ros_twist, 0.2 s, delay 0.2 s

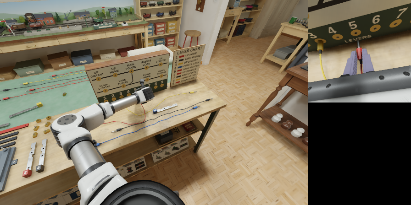R 903 -53 59, 69 15 -71, 22 -98 1, 14. Base. Head -12 45. Camera 250 -17 663, 69 -15 -71, -21 -98 0

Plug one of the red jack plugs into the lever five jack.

twist: {linear: {x: 0.021, y: 0.003, z: 0.004}, angular: {x: 0.00, y: 0.00, z: -0.03}}
gripper: {position: 0.000}
cmd_vel: {linear: {x: 0.000, y: 0.000}, angular: {z: 0.00}}
head: {pan: 0.00, tilt: 0.00}
